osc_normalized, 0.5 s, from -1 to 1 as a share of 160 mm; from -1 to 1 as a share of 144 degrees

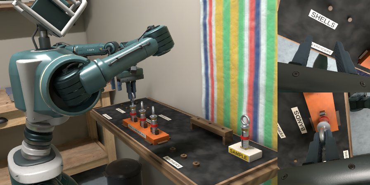R 374 58 154, 1 1 -100, -100 2 -1, 8. L 405 297 144, 1 0 -100, 25 -97 1, 42. Base. Camera -151 -1025 484, 44 86 -25, 88 -48 -8

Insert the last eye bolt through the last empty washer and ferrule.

[0.001, -0.001, -0.074, 0.000, 0.000, 0.000, 0.88, 0.000, 0.000, 0.000, 0.000, 0.000, 0.000, 0.24, 0.000, 0.000, 0.000]
